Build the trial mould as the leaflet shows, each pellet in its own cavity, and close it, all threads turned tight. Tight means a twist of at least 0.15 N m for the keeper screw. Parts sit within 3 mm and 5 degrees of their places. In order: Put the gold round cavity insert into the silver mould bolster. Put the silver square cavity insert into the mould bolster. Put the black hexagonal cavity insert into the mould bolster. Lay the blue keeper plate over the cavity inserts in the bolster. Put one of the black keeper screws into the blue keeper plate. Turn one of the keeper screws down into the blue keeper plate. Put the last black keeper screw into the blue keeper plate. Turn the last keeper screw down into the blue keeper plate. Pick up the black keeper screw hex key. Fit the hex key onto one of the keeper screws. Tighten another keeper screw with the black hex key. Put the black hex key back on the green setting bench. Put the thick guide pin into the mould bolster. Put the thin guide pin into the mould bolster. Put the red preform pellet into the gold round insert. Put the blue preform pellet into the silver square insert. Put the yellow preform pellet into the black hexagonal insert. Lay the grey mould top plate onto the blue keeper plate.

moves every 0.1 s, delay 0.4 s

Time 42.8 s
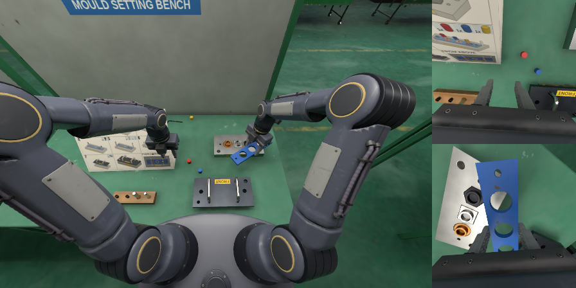C555 R542659358487599492549499413054e567548304 L451648340500600500600500499042e428538285 E500554

R498509506501508500500
hold
R501497499
hold
hold
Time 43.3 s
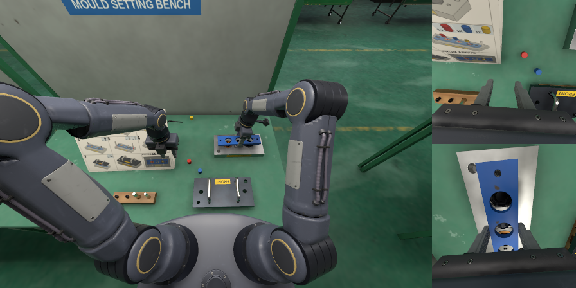C555 R531668375485599499502500400054e554558317 L452648339500600500600500499042e429538284 E500554

hold
R501498499
R501500499
R500501499
R500501499
R500501498
R501502498
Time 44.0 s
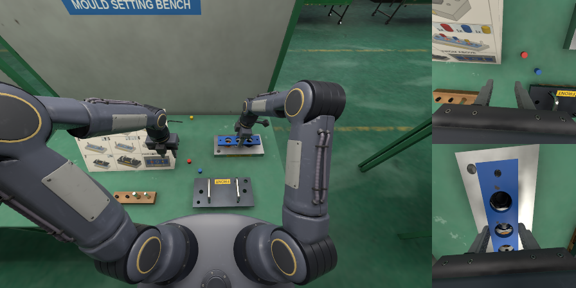C555 R531669375485599500502500400054e554559318 L451648339500600500600500499042e428538285 E500554

R501503499
R500503499
R500502499
R500502499
R501502499
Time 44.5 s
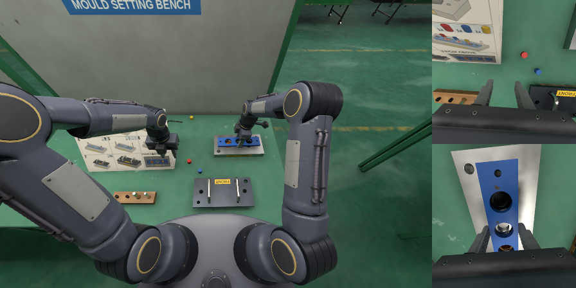C555 R531672375485599500502500400054e554560319 L451648339500600500600500499042e429538285 E500554

R501501499
R501499499
R500499499
R500500499
R500501499
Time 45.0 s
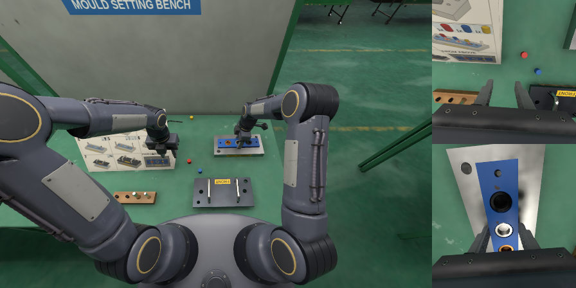C555 R531675375485599500502500400054e554562320 L451648339500600500600500499042e429538285 E500554

hold
R500497499500500500500
hold
hold
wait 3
R500497499500500500510
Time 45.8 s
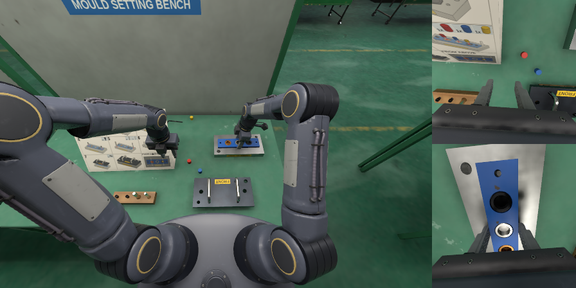C555 R531675375485599500502500400054e554562320 L451648340500600500600500499042e429538285 E500554

R500499499
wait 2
L500500499500500500482
R501493498499497500500 L492502494500496500500
R502482496500493499500 L480506487500490500500
R505471489500482498500 L465510478500482500500
R510466479501468497500 L453514470500475500500
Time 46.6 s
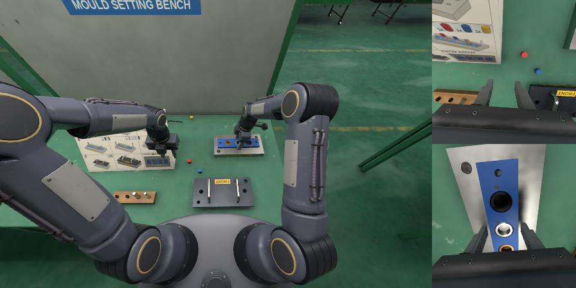C555 R531674375485599500502500400064e554562320 L452648340500600500600500499042e429538285 E500554

R516466470501459496500 L446516466500471500500
R520468463502454496500 L444517465500471501500
R523474460502453496500 L444517465500472501500
R525480458503454497500 L445517466500472500500
R525484457503455498500 L446517466500471500500
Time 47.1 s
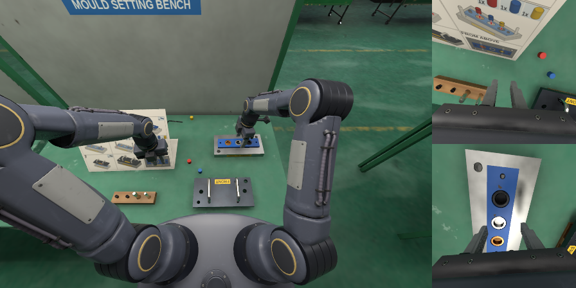C555 R533664371488599497527500404064e557556315 L438652332500600500597500522024e425537279 E500554

R524486458503455498500 L447516466500471501500
R520489465503461498500 L455513471500476501500
R515492475503471499500 L467510479500483501500
R509495485501482500500 L480506487500490501500
R504498494500493500500
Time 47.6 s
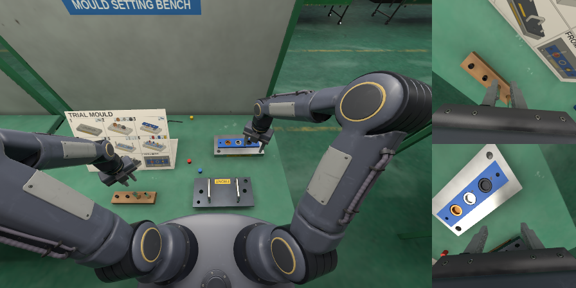C555 R545652351498600496590500456064e568543297 L409662314501600500573499569024e419537273 E500554

L499500499
L501499500500500500500
hold
hold
hold
